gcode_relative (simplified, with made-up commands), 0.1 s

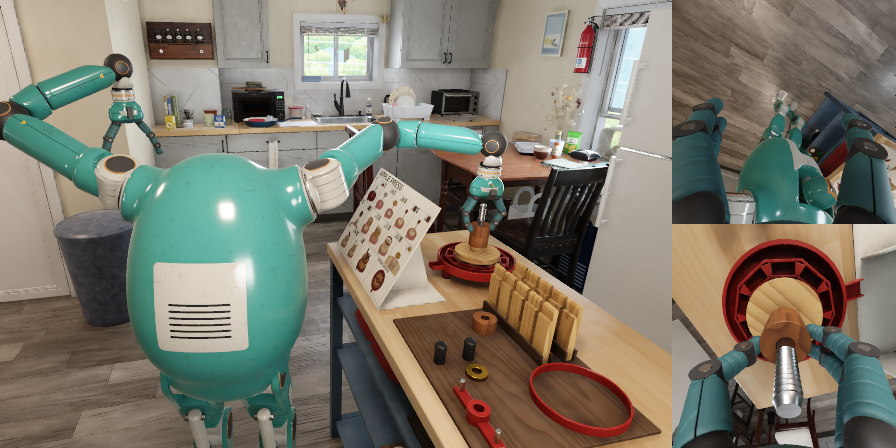R 211 -686 153, 0 1 -100, 6 100 1, 42, tips 0 -29 145, 12 30 147, -12 29 146. L 323 324 338, 0 0 -100, 64 -77 0, 126, tips 0 75 145, 12 -74 147, -12 -74 147. Base. Camera -942 -246 605, 93 -2 -36, -2 -100 1

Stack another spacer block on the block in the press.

T1 M100 (thumb) 0.0 -2.2 0.1
T1 M100 (index) 0.0 2.1 0.0
T1 M100 (middle) 0.0 2.2 0.0
